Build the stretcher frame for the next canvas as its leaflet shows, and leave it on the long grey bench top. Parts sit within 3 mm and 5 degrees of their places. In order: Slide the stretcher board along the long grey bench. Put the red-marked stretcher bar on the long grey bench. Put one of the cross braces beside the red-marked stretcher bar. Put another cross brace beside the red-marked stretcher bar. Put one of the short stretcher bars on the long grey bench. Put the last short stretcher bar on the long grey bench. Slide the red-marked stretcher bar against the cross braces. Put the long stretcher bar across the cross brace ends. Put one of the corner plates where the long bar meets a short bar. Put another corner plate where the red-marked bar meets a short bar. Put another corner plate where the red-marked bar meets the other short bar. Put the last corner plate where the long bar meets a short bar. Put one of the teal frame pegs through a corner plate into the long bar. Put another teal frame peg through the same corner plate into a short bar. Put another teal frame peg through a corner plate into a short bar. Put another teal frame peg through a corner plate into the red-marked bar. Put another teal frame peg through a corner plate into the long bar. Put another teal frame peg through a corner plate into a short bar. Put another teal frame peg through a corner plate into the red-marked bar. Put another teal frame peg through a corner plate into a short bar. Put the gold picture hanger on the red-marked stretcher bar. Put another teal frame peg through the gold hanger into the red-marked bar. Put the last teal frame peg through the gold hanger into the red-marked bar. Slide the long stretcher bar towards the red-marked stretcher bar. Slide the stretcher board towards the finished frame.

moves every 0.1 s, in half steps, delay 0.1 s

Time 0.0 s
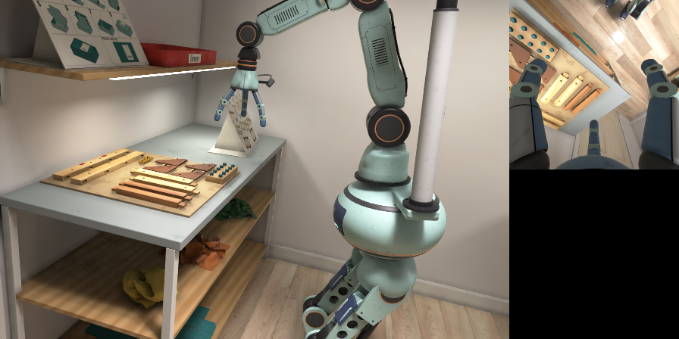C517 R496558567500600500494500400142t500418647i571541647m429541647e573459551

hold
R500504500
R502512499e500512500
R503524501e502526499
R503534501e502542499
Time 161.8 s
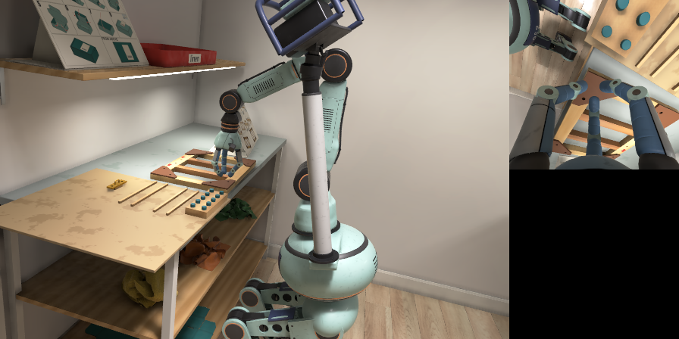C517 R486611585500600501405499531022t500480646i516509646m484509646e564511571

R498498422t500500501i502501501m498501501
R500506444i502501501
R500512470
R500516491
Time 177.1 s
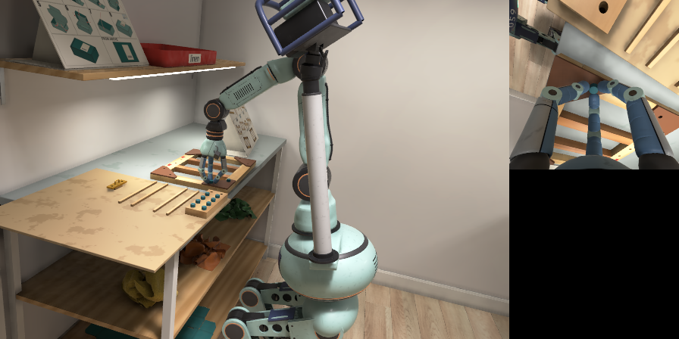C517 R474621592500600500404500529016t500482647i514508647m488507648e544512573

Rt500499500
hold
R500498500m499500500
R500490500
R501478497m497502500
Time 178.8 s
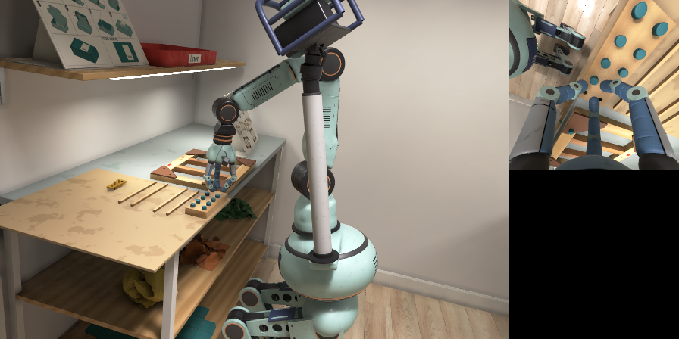C517 R483616557500600501404500529023t500480647i516510647m483510647e556511579

R500522500
R500516500500498500500
hold
hold
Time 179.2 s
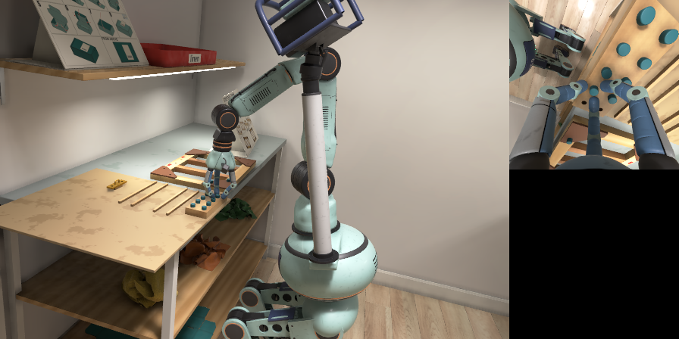C517 R483620556500600500404500529023t500480647i516510646m483510646e553511578

Rt500506499i496498500m504498500
hold
Rt500505500i496498500
Rt500504500i496497500m505498500
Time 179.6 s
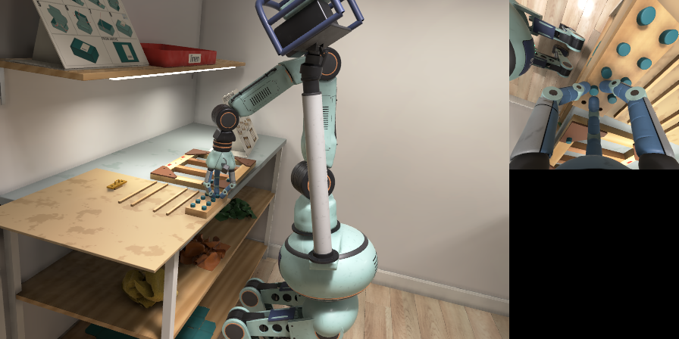C517 R483620556500600500404499528018t500485646i514509647m483509647e553511578

Rt500500501i496497500
Rt500499500i496497500m505497500
Ri499500500m506497500
Ri500500499m506497499
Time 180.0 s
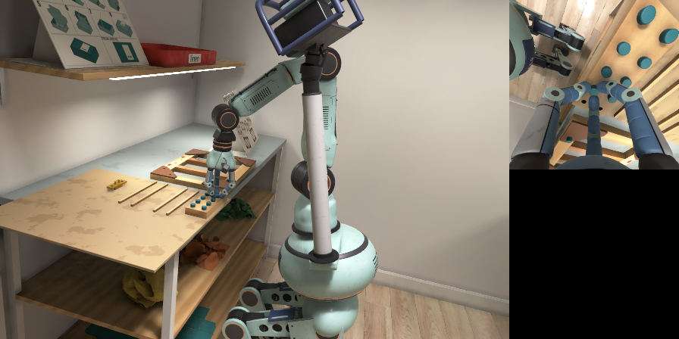C517 R483620556499600501404499528015t500485647i512506647m484509648e553511578

Rm507496499
Rm507496499
hold
Rm508496498
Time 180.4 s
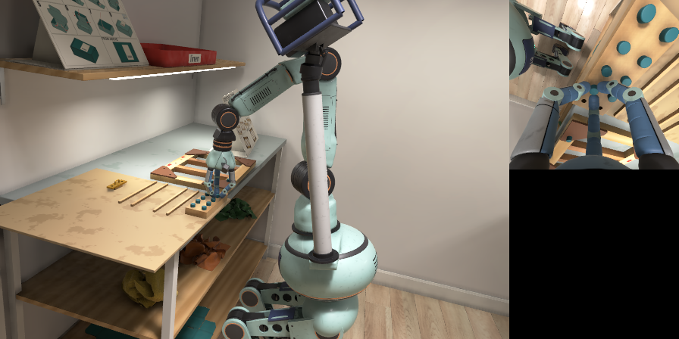C517 R483620556499600501404499528015t500485647i513507647m486508648e553511578

Rm509495498
hold
hold
Rm510495498
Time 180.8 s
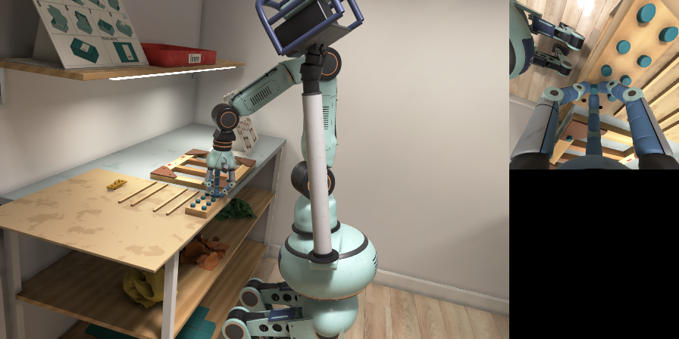C517 R483620556499600501404499528014t500485647i513507647m486507649e553511578

hold
Rt500502499i498499499m508496496
Rt500503498i496498498m509495494
R503502496t500504498m508496495
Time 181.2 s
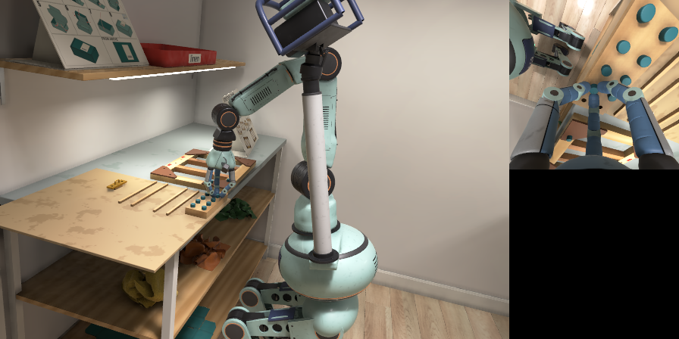C517 R483620556499600501404499528013t500485647i513507647m488507649e553511578

R503486496t500503499i496498498m507496497
R502468499
R498458501
R486462512
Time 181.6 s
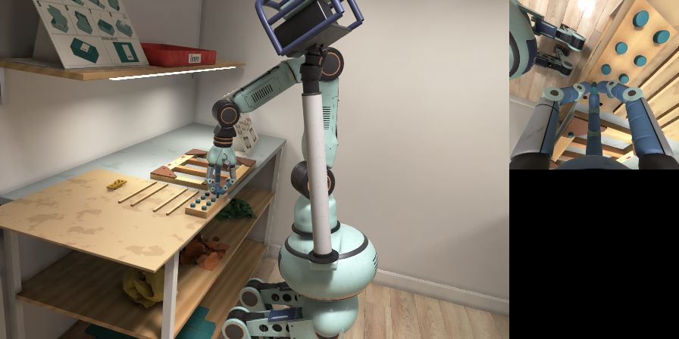C517 R484615556500600500404500528011t500486646i513506646m489506648e555511579

R473470525
R456480541
R443488555
R434494564
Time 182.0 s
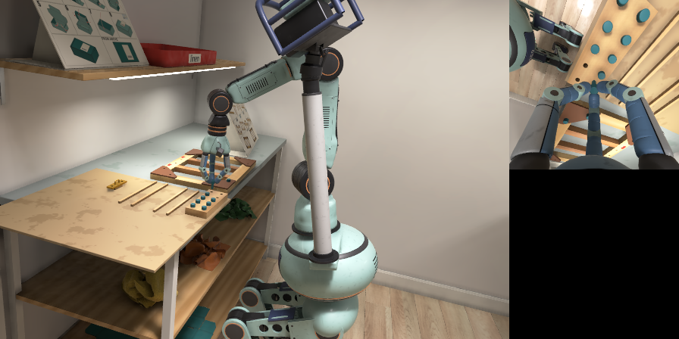C517 R476609562500600500404500528011t500486646i513506646m489506648e555511577

R430498568
R430500568
R430498568
R428498569
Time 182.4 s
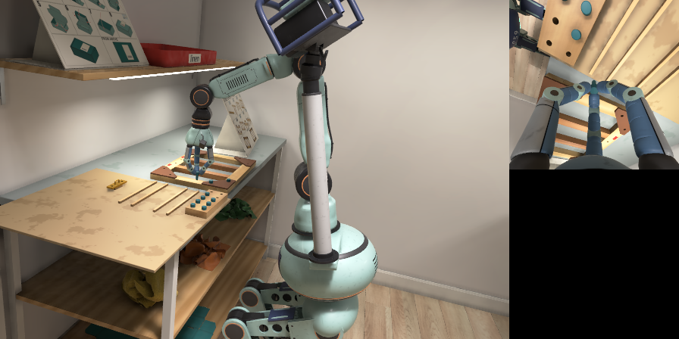C517 R461609577500600500404501528011t500486646i513506646m489506648e543513574

R430500568
R430502568
R432502565
R440506558
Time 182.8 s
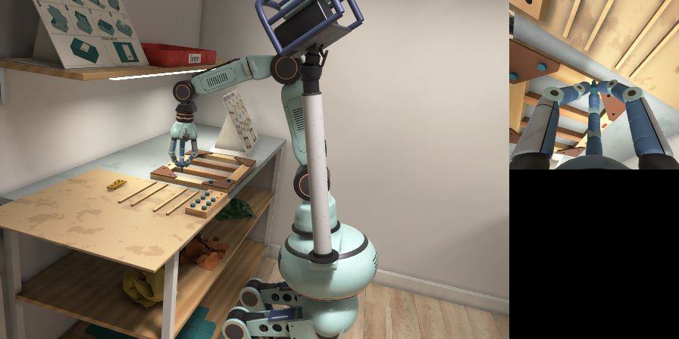C517 R446608592501600500404501528011t500486646i513506646m489506648e528517576

R449510549
R464516535i494499498m505496498
R479520520
R491518509
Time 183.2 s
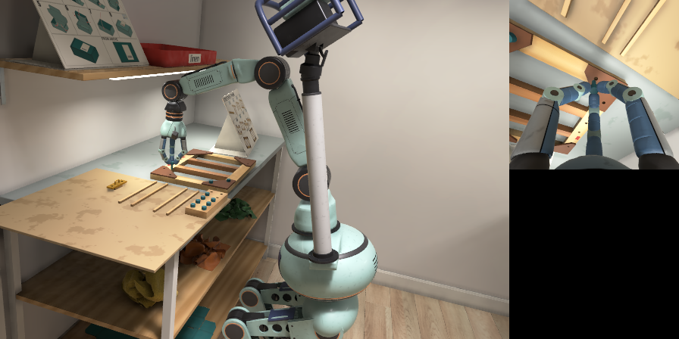C517 R436611602500600500404500528011t500486646i512506646m489506648e516522580

R499512503
R500506500
R500504500
hold
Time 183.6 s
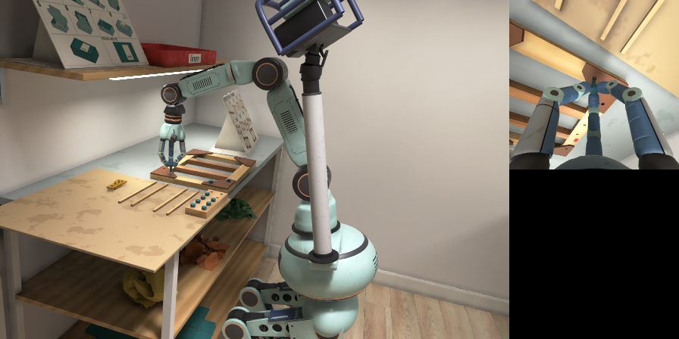C517 R436613602500600500404500528011t500486646i512506646m489506649e515523581

hold
hold
R501502497506500503500
R500502496513500504500
R501502493519500506500t500504499i496498498m506497497
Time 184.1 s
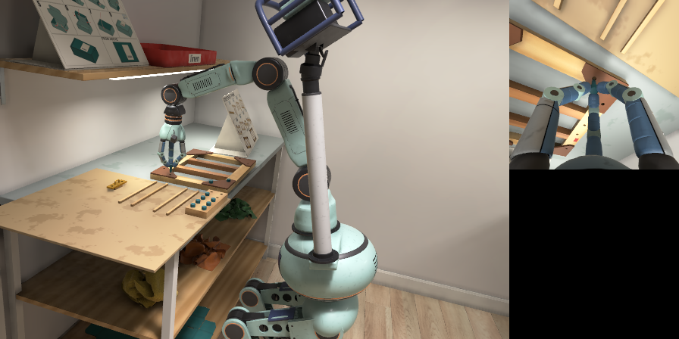C517 R436614602499600502404499528011t500486646i512506646m489506649e515523580

R501504493519500506500
R502502495513500504500
R499500498508500503500
hold
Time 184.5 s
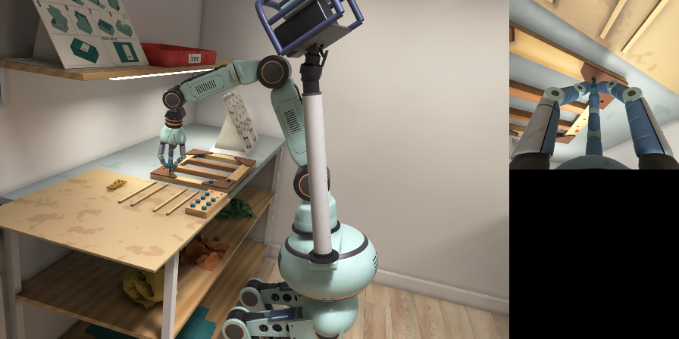C517 R436614601495599514404491528011t500486647i512506646m489506649e518521578

R500502500
hold
hold
hold
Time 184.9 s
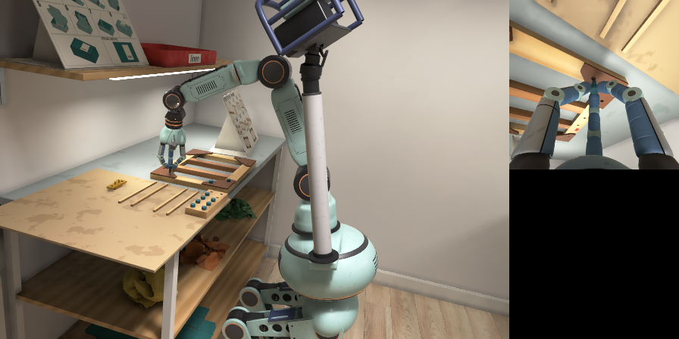C517 R436614602495599516404491528011t500486647i512506646m489506649e518521578

R503506496
R505514493
R504516495
R502516499
R500512500
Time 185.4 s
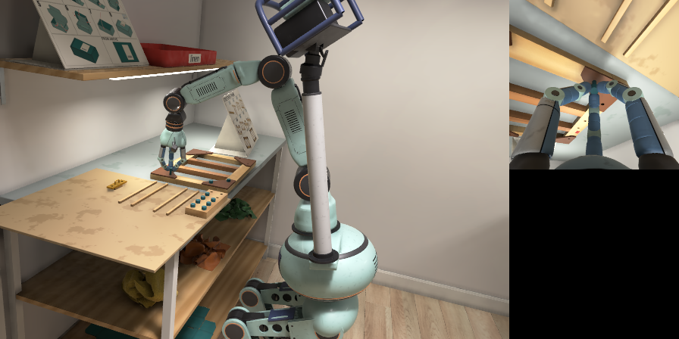C517 R436617601495599516404491528011t500486647i512506646m489506649e518521578

hold
R500508500
hold
hold
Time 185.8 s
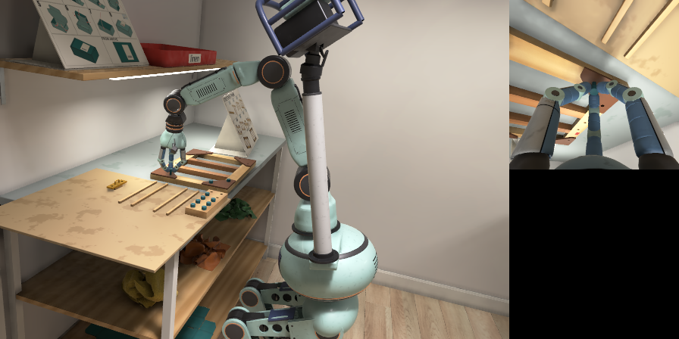C517 R436618601495599516404490528011t500486647i512506646m489506648e518521578

hold
R500514504
R499522507
R498518505
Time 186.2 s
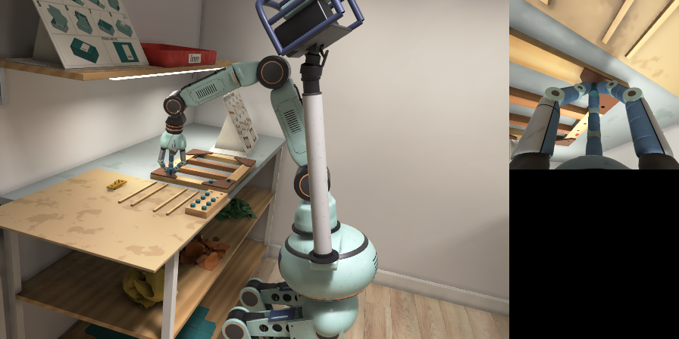C517 R436619601495599516404491528011t500486647i512507646m489506648e517522578

Ri497498499m507496497
hold
R500502500m504498498
Rt500502499i497499499
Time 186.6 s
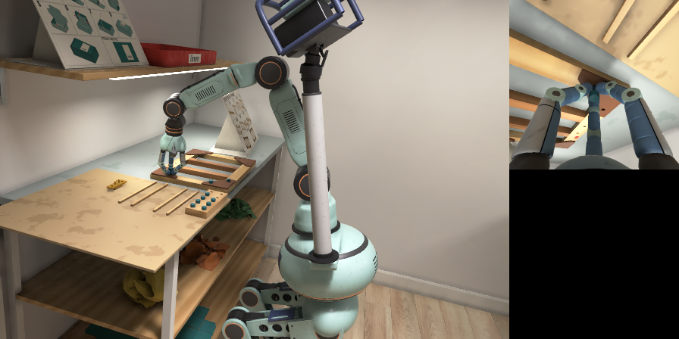C517 R436621602495599516404491528005t500488646i510505646m493504647e516522578

Rt500503499i495498498m505497497
R500500500
R500490500i495497498m506497497
R500480500t500503498
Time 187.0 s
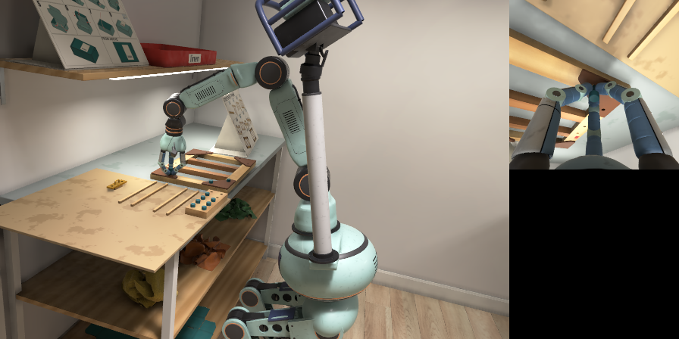C517 R436621602495599516404491528004t500488646i509505645m493504647e516522578

R500478500t500504498
R498480501i495497497
R498486501m506496496
R500492500
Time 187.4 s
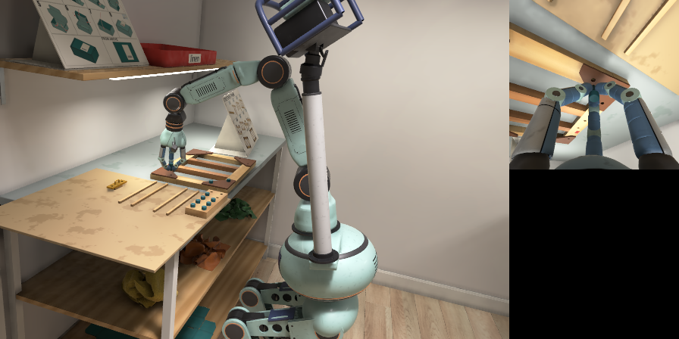C517 R436616602495599516404491528004t500489646i509505645m493504647e518521578

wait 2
R500500500i494497497
Rt500505498
R500498500
R499492498
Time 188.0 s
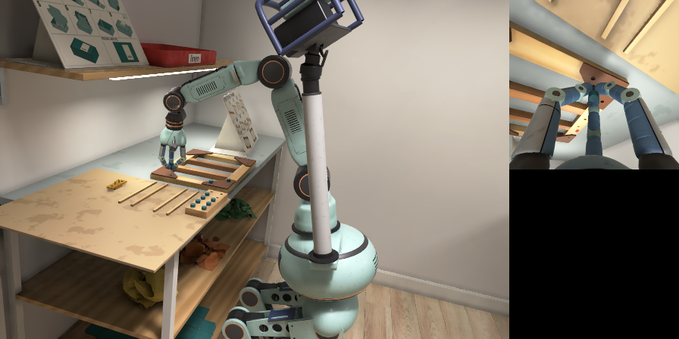C517 R436616602495599516404491528004t500488646i509505645m493503646e518521578

R502484495t500505497i494496496m507496496
R514478484
R528474472497500499500
R547478455495500498500
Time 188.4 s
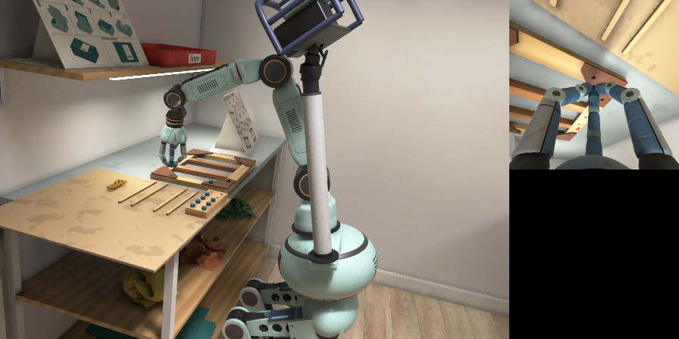C517 R437613600495599516404491528004t500489646i509505645m493503646e520520577

R562486441494500497500
R571494434494500497500
R574498430492500497500
R576498429492500497500
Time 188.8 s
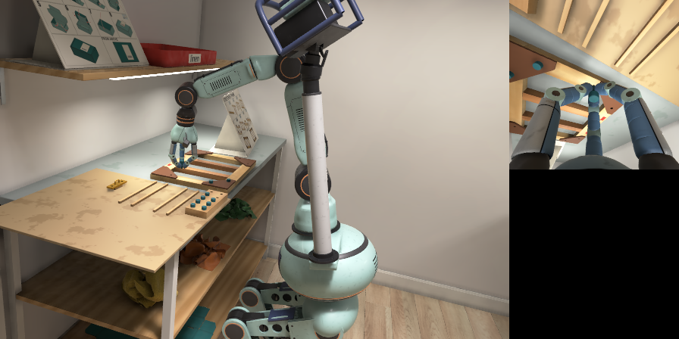C517 R450609588496599512404493528004t500489646i509505645m493503646e532515575

R573498433492500497500
R574500430491500496500
R574500430491500496500
R571504434491500496500
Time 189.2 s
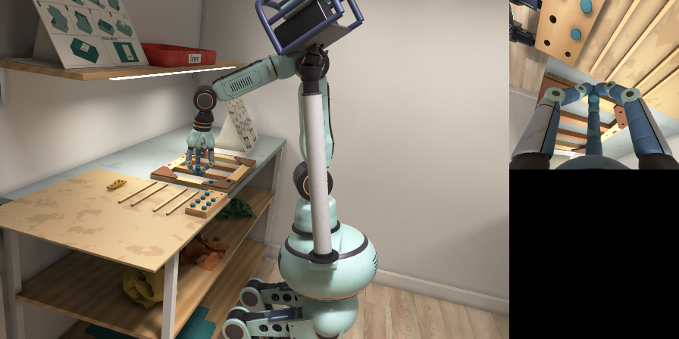C517 R466609572497600507404496528004t500489646i509505645m493503646e546512575

R569508437492500497500
R555516446494500497500
R541524461494500497500
R522526477
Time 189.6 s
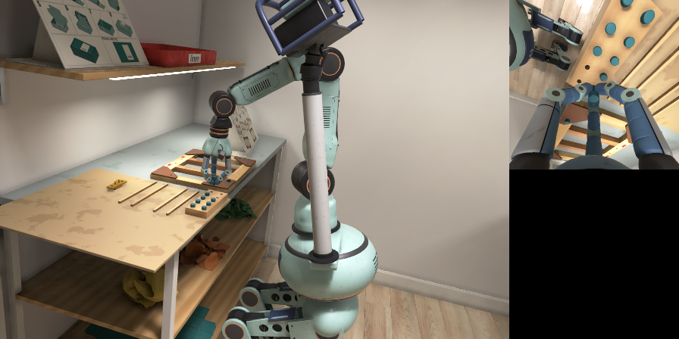C517 R480611559499600502404498528004t500489646i509505645m493503646e556511578

R510522493
R502516499
R500510500
Ri494495497m506496497
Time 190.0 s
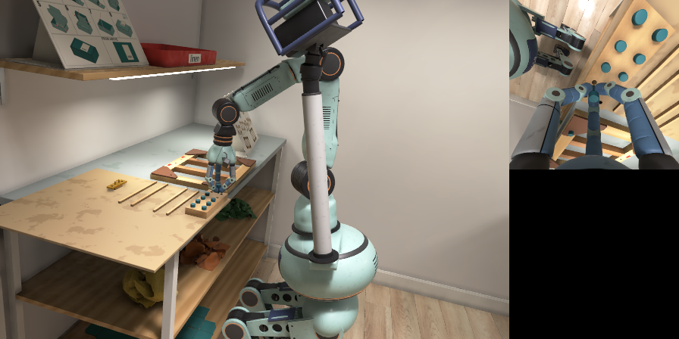C517 R483616556500600500404500528004t500489646i509505645m493503646e556511579

R500502500
hold
hold
hold
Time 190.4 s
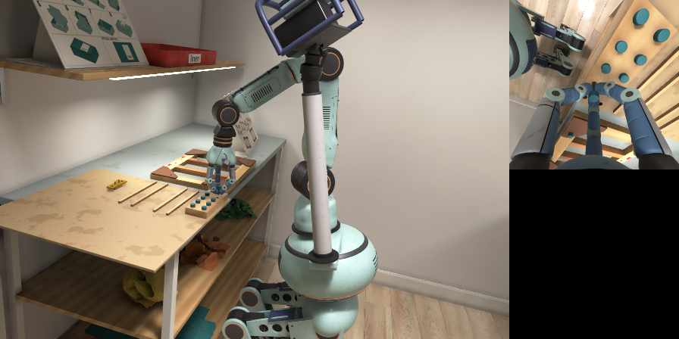C517 R483617556500600500404500528004t500488646i509504645m493503647e555511578

R498510501
R496520502
R496518502
R500512500
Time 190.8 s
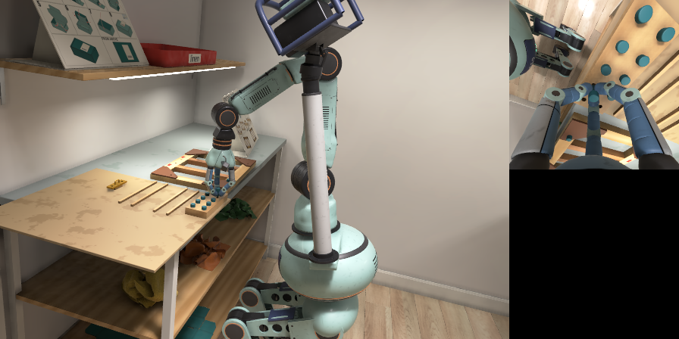C517 R483619556500600500404500528004t500488646i509504645m493503647e554511578

hold
R500502500
hold
hold
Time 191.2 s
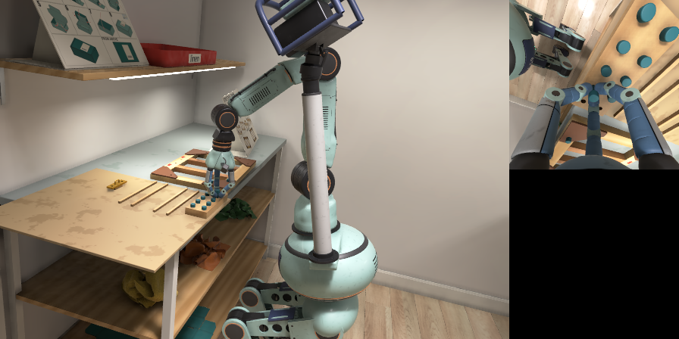C517 R483620556500600500404500528004t500488646i509504645m493503647e553511578

Rt500504498i495497497m504497498
Rt500501499i498499499m501499499
Rt500499500i501501500m499501500
Rt500497500i503502500m497502500
Rt500495500i504503500m495503500
Rt500493500i506504500m489507500
